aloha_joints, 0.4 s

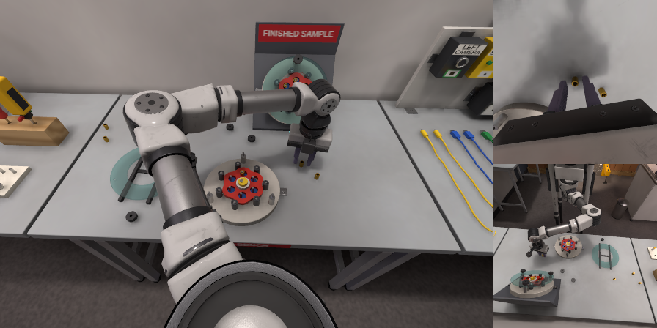R joints -35 98 95 107 84 83 -60, 701 -148 27, 0 0 -100, -20 -98 0, 29. Torso joints 622. Base. Head 3 50. Camera 247 4 548, 64 3 -77, 5 -100 0
[-0.619, 1.707, 1.651, 1.871, 1.465, 1.454, -1.039, 0.26, 0.622, 0.000, 0.000, 0.000, 0.046, 0.879]

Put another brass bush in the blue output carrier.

[-0.620, 1.705, 1.654, 1.871, 1.468, 1.452, -1.038, 0.00, 0.622, 0.000, 0.000, 0.000, 0.046, 0.879]
